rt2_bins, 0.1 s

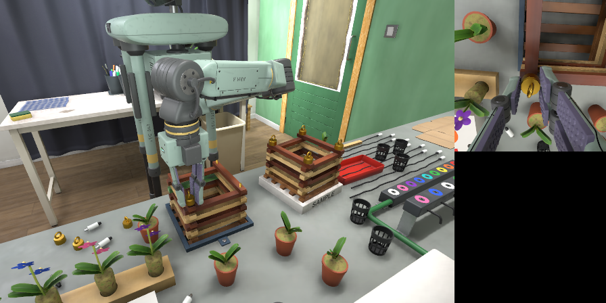R 668 -167 138, 0 0 -100, -5 100 0, 22. Base. Camera 1097 -298 471, -79 41 -46, 47 88 -1

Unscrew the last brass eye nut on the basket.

0 128 128 128 128 128 173 216 128 128 128
